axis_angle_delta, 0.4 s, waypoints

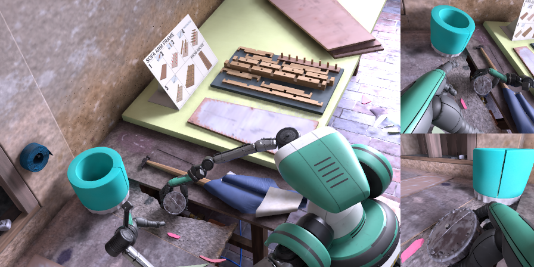R 687 229 25, -17 65 -74, 84 49 24, 76, tips 20 -9 123, 28 84 129, 3 81 126, -21 81 124, -41 69 113. L 556 401 257, -17 -78 -60, -96 -1 30, 96, tips 14 3 124, 26 -140 100, 4 -152 103, -13 -91 121, -28 -93 108. Base. Camera -199 782 1445, 53 -46 -71, -74 -67 -12

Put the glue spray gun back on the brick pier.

right position: -0.2 0.3 -0.2; rotation: -0.15 0.52 0.84 4.7; gripper: 6.1; thumb: -0.5 2.4 0.2; index: -0.1 -1.8 0.0; middle: 0.1 -1.4 -0.4; ring: 0.3 -1.3 -0.2; little: 0.8 -0.8 0.1
left position: -0.1 0.0 0.0; gripper: 9.6; thumb: 0.0 0.0 0.0; index: 0.0 -0.1 0.0; middle: 0.0 0.0 0.0; little: 0.0 0.0 0.1
base: 0.0 0.0 0.0
